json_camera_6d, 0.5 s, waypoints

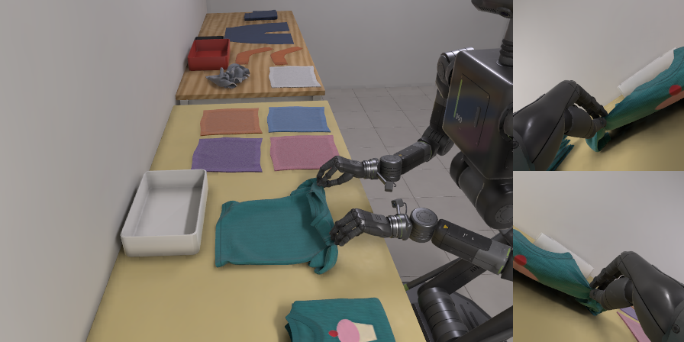R 209 39 1355, -77 55 32, -63 -65 -42, 0, tips 15 38 125, 22 52 126, 4 51 126, -12 46 122, -28 49 109. L 214 173 1140, -77 55 32, 63 65 42, 0, tips 14 -40 124, 22 -53 126, 4 -54 126, -12 -47 122, -28 -49 109. Base. Camera 823, -3 -85 -53
{"right": {"position": [0.209, 0.039, 1.355], "rotation": [0.025, 0.529, -0.848, -0.632, -0.649, -0.424], "gripper": 0.000, "thumb": [0.015, 0.038, 0.125], "index": [0.022, 0.052, 0.126], "middle": [0.004, 0.051, 0.126], "ring": [-0.012, 0.046, 0.122], "little": [-0.028, 0.049, 0.109]}, "left": {"position": [0.214, 0.173, 1.140], "rotation": [-0.022, -0.530, 0.848, 0.635, 0.648, 0.421], "gripper": 0.000, "thumb": [0.014, -0.040, 0.124], "index": [0.022, -0.053, 0.126], "middle": [0.004, -0.054, 0.126], "ring": [-0.012, -0.047, 0.122], "little": [-0.028, -0.049, 0.109]}, "base": [0.000, 0.000, 0.000]}

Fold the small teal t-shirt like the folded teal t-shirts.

{"right": {"position": [0.245, 0.050, 1.364], "rotation": [0.020, 0.526, -0.850, -0.661, -0.631, -0.406], "gripper": 0.000, "thumb": [0.020, 0.077, 0.103], "index": [0.018, 0.028, 0.114], "middle": [0.005, 0.040, 0.120], "ring": [-0.012, 0.047, 0.122], "little": [-0.028, 0.050, 0.109]}, "left": {"position": [0.250, 0.184, 1.147], "rotation": [-0.022, -0.531, 0.847, 0.659, 0.630, 0.411], "gripper": 0.000, "thumb": [0.020, -0.076, 0.104], "index": [0.018, -0.027, 0.114], "middle": [0.005, -0.041, 0.119], "ring": [-0.012, -0.047, 0.122], "little": [-0.028, -0.049, 0.109]}, "base": [0.000, 0.000, 0.000]}
